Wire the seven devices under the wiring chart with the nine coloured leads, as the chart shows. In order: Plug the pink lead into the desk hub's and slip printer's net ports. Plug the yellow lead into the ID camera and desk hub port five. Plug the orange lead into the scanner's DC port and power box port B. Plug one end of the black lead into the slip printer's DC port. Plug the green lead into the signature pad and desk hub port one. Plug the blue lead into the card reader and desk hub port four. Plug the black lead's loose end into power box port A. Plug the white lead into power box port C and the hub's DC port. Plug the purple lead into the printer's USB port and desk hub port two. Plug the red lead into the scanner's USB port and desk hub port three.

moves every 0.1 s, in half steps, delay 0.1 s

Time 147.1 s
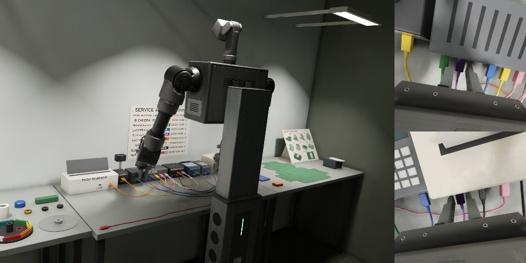C510 R551663795480595524579501562024e588603712 L434663716481595524579500562024e453601627

hold
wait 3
R501484488 L502484487
R502470472 L501470469502498501500
R504462445500508500500 L500464442505492503500
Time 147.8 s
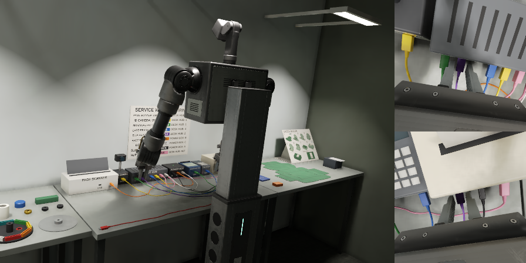C510 R551662795480595524579501562024e588603711 L434662716481595524579500562024e453601626

R502464422498516499505 L497466416506486506505
R498472402498524499500 L494472397507478507500
R497478394497530498500 L491480388509470508500
R496486391497536498500 L489486384507466507500
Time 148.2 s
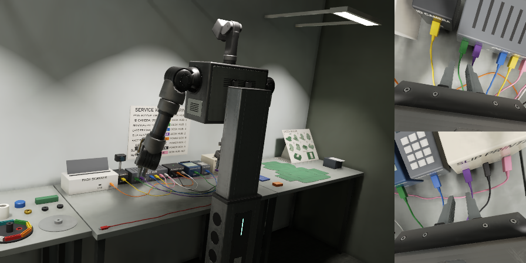C510 R552655781483595525584501554029e585605696 L434655701475593526573500569029e454602610

R495490393497538498500 L488490386506464509500
R493494396497536498500 L491492392504466508500
R492498401496534499500 L488496393503466507500
R491500402497532501500 L488500396502466504500
